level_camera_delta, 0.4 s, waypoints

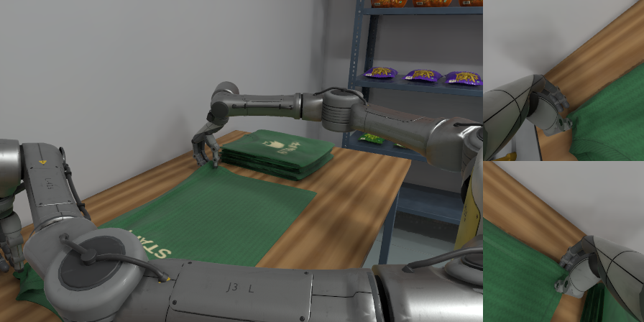R -105 443 1124, 20 97 -12, -83 24 51, 26, tips 15 30 134, 25 72 135, 6 71 135, -11 72 131. L -440 439 595, 20 97 -12, 83 -23 -51, 22, tips 15 -32 134, 25 -70 135, 7 -70 135, -11 -70 131. Base. Camera 475, 0 36 93, 100 0 0

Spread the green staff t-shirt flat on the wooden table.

R492484505504500506509t499495500i500506500m500506500r500506500 L494487504504500507509t499505500i500494500m500494500r500494500 B500500500
